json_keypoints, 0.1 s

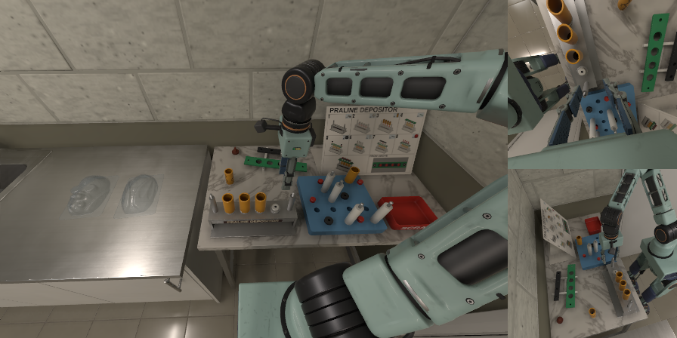R 361 26 218, 0 1 -100, 100 0 0, 51. Base. Camera -1 132 648, 68 -2 -74, -3 -100 0
{"arm": {"points": [361.3, 25.2, 338.3, 325.9, 26.4, 218.3, 396.6, 26.4, 218.3]}, "base": [0.0, 0.0, 0.000]}

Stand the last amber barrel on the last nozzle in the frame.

{"arm": {"points": [380.5, -23.4, 338.3, 345.3, -23.2, 218.3, 416.0, -23.3, 218.4]}}
